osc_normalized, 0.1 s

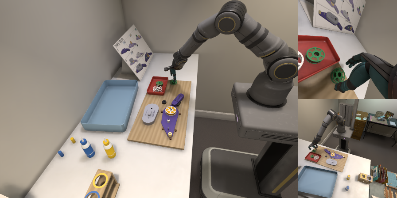R 497 -242 65, 0 0 -100, 34 -94 0, 61, tips 13 3 104, 18 76 106, 3 76 105. Base. Camera 372 649 662, 25 -72 -65, -96 -25 -9

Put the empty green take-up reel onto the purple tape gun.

[0.005, -0.007, -0.013, 0.000, 0.000, 0.000, -0.47, -0.001, 0.011, 0.000, 0.000, 0.000, 0.000, 0.000, -0.010, 0.000, 0.000, 0.000, 0.000]
